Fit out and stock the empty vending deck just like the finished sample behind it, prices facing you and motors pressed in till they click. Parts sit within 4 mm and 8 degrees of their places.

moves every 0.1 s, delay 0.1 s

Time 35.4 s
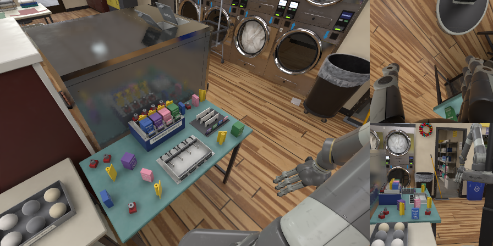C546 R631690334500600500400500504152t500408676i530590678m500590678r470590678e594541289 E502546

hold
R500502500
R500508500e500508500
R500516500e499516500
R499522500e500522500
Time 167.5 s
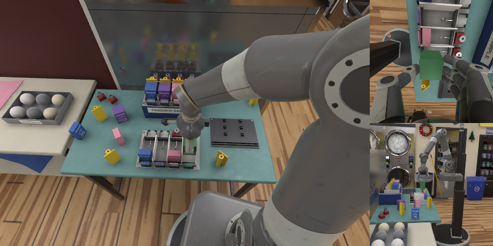C555 R508659337501600503505497600051t500461676i530536678m500536678r470536678e547520276 E515556

R500521500
R501515500
R501508499
R501503500
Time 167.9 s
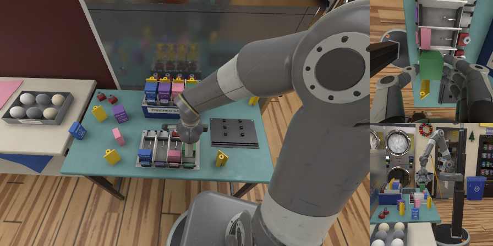C556 R508668336500600503505497600051t500461676i530536678m500536678r470536678e547523284 E515556

hold
R500500500
hold
hold
hold
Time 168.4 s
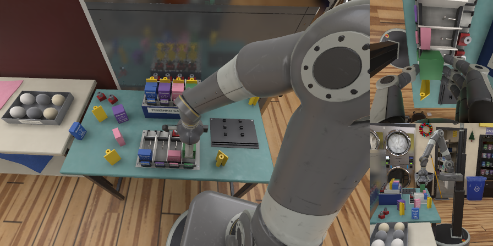C555 R508668336500600503505497600051t500461676i530536678m500536678r470536678e547523285 E515556

R500501500499499500500
R500503500498499500500
R501508500
R501512499
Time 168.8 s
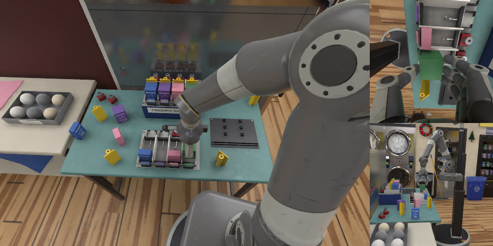C555 R508669336500600502504498600051t500461676i530536678m500536678r470536678e547524286 E515556

R500515498500499500500
R500517499
R500518500
R500517499
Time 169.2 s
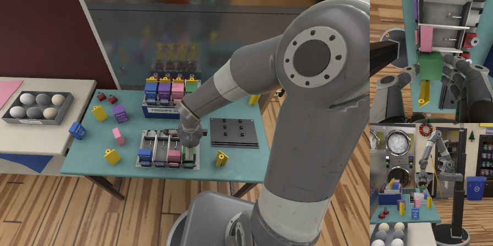C555 R508677336500600501503499600051t500461676i530536678m500536678r470536678e546526292 E515556

R500513499
R500509499
R500505500
R500502500
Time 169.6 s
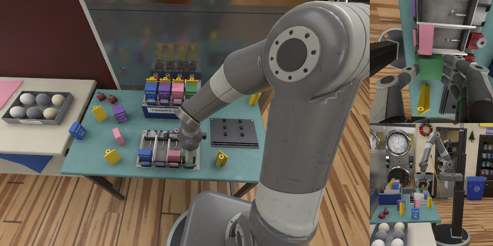C555 R508682336500600501503499600051t500461676i530536678m500536678r470536678e544529297 E515556

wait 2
R500501500t500509498i500495499m500495499r500495499
Rt500503500i500498500m500498500r500498500
R500501500t500499500i500501500m500501500r500501500
R500500500t500498500i500502500m500502500r500502500
R500492499t500497500i500504500m500504500r500504500
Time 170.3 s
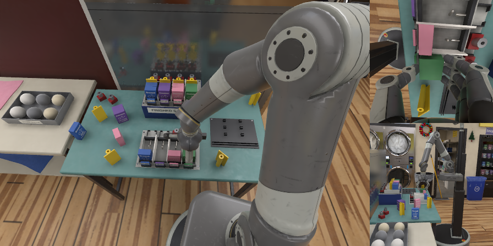C555 R508682336500600501503499600053t500460676i530537678m500537678r470536678e544529298 E515556

R500482499t500496500i500505500m500504500r500504500e509492487
R500477500t500495500m500505500r500505500
R498477501500501500500t500497500i500503500m500503500
R488484503500504500500
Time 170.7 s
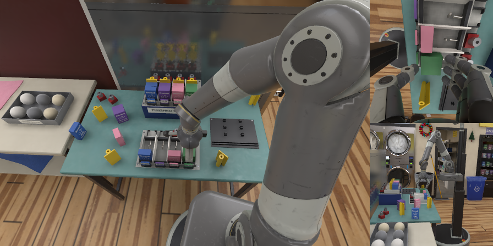C555 R508676336500600502503498600061t500457676i530541678m500541678r470541678e546527293 E515556

R477491506500508500500
R466496510500511500500
R458498512500514500500
R452499513500516500500
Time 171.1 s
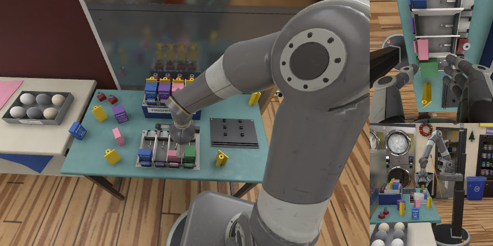C555 R498671338500600502514498599064t500455676i530542678m500542678r470543678e543526292 E515556

R448499514501517500500
R447500514501518500500
R446500514501518500500
R446500514501517500500
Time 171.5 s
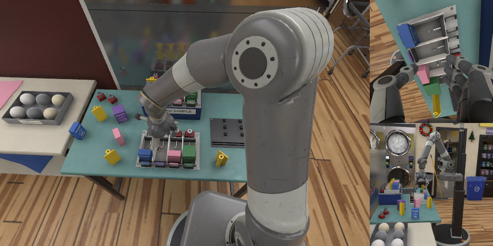C555 R476671344501600502540498592064t500455676i530542678m500542678r470543678e530532299 E515556

R446500514501517500500
R447500515502518500500e468522512
R447499515502518500500
R448500514501517500500
